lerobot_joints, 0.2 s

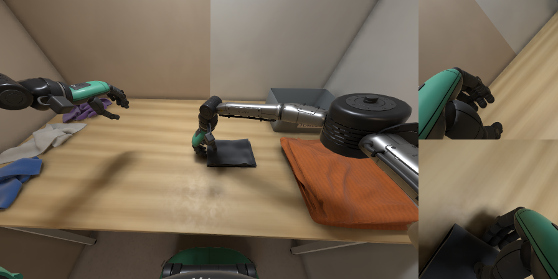R joints 91 16 -101 76 -91 66 151, 505 0 24, 4 -45 -89, 3 89 -45, 33, tips 15 23 125, 21 70 125, 4 72 125, -13 72 121, -28 73 109. L joints 38 89 -29 119 82 -35 9, 521 295 225, 32 -14 -94, -85 40 -35, 31, tips 15 -24 124, 21 -69 125, 4 -69 125, -13 -70 122, -28 -72 109. Torso joints 246. Base. Head 0 40. Camera 138 0 497, 68 0 -73, 0 -100 0
{"right_j1.pos": 90.8, "right_j2.pos": 15.7, "right_j3.pos": -101.3, "right_j4.pos": 76.5, "right_j5.pos": -90.5, "right_j6.pos": 65.6, "right_j7.pos": 151.3, "right_grip.pos": 34, "right_thumb_x.pos": 14.7, "right_thumb_y.pos": 23.2, "right_thumb_z.pos": 124.5, "right_index_x.pos": 21.1, "right_index_y.pos": 70.0, "right_index_z.pos": 125.4, "right_middle_x.pos": 4.0, "right_middle_y.pos": 72.0, "right_middle_z.pos": 125.3, "right_ring_x.pos": -12.5, "right_ring_y.pos": 72.2, "right_ring_z.pos": 121.4, "right_little_x.pos": -27.6, "right_little_y.pos": 73.3, "right_little_z.pos": 108.9, "left_j1.pos": 37.9, "left_j2.pos": 89.3, "left_j3.pos": -29.3, "left_j4.pos": 119.5, "left_j5.pos": 81.9, "left_j6.pos": -34.5, "left_j7.pos": 9.1, "left_grip.pos": 32, "left_thumb_x.pos": 15.3, "left_thumb_y.pos": -23.7, "left_thumb_z.pos": 124.1, "left_index_x.pos": 20.6, "left_index_y.pos": -69.1, "left_index_z.pos": 124.9, "left_middle_x.pos": 4.0, "left_middle_y.pos": -69.5, "left_middle_z.pos": 125.0, "left_ring_x.pos": -12.8, "left_ring_y.pos": -69.7, "left_ring_z.pos": 121.9, "left_little_x.pos": -27.9, "left_little_y.pos": -72.2, "left_little_z.pos": 109.0, "t1.pos": 245.6, "forward.pos": 0.0, "left.pos": 0.0, "turn_left.pos": 0.0, "pan.pos": 0.0, "tilt.pos": 40.1}

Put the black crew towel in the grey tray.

{"right_j1.pos": 90.7, "right_j2.pos": 16.0, "right_j3.pos": -101.4, "right_j4.pos": 76.6, "right_j5.pos": -90.6, "right_j6.pos": 65.5, "right_j7.pos": 151.1, "right_grip.pos": 26, "right_thumb_x.pos": 14.7, "right_thumb_y.pos": 27.5, "right_thumb_z.pos": 124.5, "right_index_x.pos": 21.1, "right_index_y.pos": 65.1, "right_index_z.pos": 125.3, "right_middle_x.pos": 3.9, "right_middle_y.pos": 67.1, "right_middle_z.pos": 125.3, "right_ring_x.pos": -12.5, "right_ring_y.pos": 67.4, "right_ring_z.pos": 121.4, "right_little_x.pos": -27.6, "right_little_y.pos": 68.0, "right_little_z.pos": 108.9, "left_j1.pos": 37.9, "left_j2.pos": 89.3, "left_j3.pos": -29.3, "left_j4.pos": 119.5, "left_j5.pos": 81.9, "left_j6.pos": -34.6, "left_j7.pos": 9.1, "left_grip.pos": 32, "left_thumb_x.pos": 15.3, "left_thumb_y.pos": -23.8, "left_thumb_z.pos": 124.1, "left_index_x.pos": 20.6, "left_index_y.pos": -69.2, "left_index_z.pos": 124.8, "left_middle_x.pos": 4.0, "left_middle_y.pos": -69.4, "left_middle_z.pos": 125.1, "left_ring_x.pos": -12.8, "left_ring_y.pos": -69.6, "left_ring_z.pos": 122.0, "left_little_x.pos": -27.9, "left_little_y.pos": -72.2, "left_little_z.pos": 109.0, "t1.pos": 245.6, "forward.pos": 0.2, "left.pos": 0.0, "turn_left.pos": 0.0, "pan.pos": 0.0, "tilt.pos": 40.0}
